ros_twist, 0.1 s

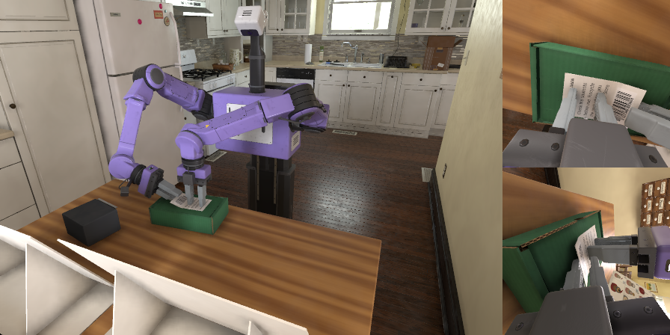R 508 -88 79, -13 90 -42, -7 41 91, 15. L 499 -15 72, 2 0 -100, 14 -99 1, 30. Base. Camera 1225 523 582, -83 -39 -41, -42 91 -1

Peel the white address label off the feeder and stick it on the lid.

right_twist: {linear: {x: -0.001, y: -0.023, z: 0.011}, angular: {x: 0.00, y: 0.00, z: 0.00}}
right_gripper: {position: 0.015}
left_twist: {linear: {x: 0.000, y: 0.000, z: 0.000}, angular: {x: 0.00, y: 0.00, z: 0.00}}
left_gripper: {position: 0.031}
cmd_vel: {linear: {x: 0.000, y: 0.000}, angular: {z: 0.00}}
